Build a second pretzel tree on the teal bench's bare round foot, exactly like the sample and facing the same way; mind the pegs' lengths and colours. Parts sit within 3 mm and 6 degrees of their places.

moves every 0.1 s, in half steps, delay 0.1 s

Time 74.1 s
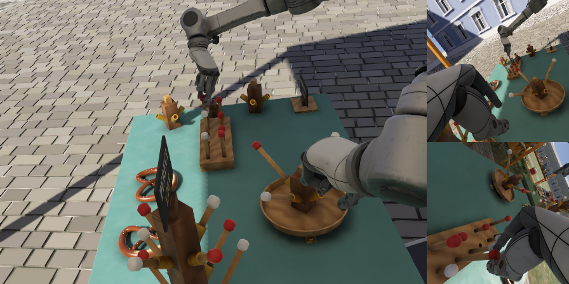C533 R472654556468593481550500413008t516533635i517565636m507547580r489543571e555591581 L532611379500596529550525417012t515469634i516429636m507453580r489456571e623562311

Rt501512497i502489496m500500497r500500497
Rt501516496i502487496
R504494498t501515496i502487496m500500496r500500497
R504480498t501514496m500500497r500500497
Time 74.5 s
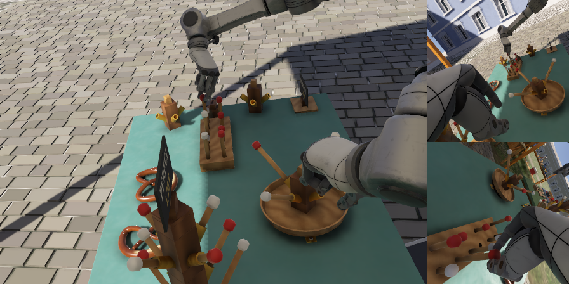C533 R472655556468593481550500413006t516534634i517564635m507547577r489543568e555591581 L532611379500596529550525417012t515469634i516429636m507453580r489456571e623562311

R504462500t501514496i502486495m500500497r500500497
R504444500t501514496m500500497r500500497
R504430500t501514496m500500497r500501497
R505414496t501514496m500500497r500501497
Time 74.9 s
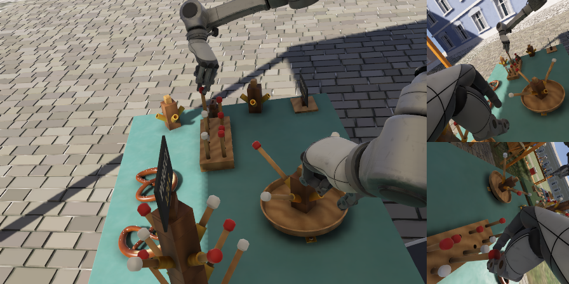C533 R473646556468593481550500413006t516534634i517564635m507547573r489544565e556587583 L532611379500596529550525417012t515469634i516429636m507453580r489456571e623562311

R509400491501498502500t501514496m500500497r500501497
R521392483504496503500t501514496m500500497r500501498
R534394474504494503500t501514496m500500497
R550402460504492505500t501514496m500501498r500502499
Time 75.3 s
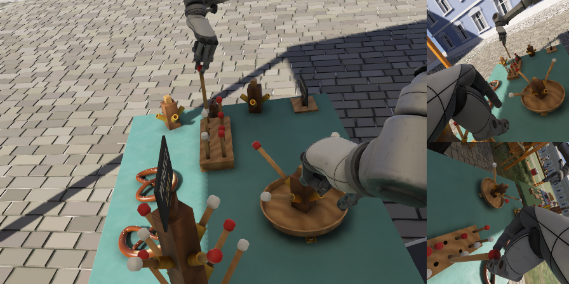C533 R475626554466593483551502414006t516534634i517564635m507548570r489545561e559577588 L532611379500596529550525417012t515469634i516429636m507453580r489456571e623562311

R564416449507490505500t501514496
R577436438510488506500t501514496m500501499
R585454432511486508500t501514496
R589470427511484508500t501514496
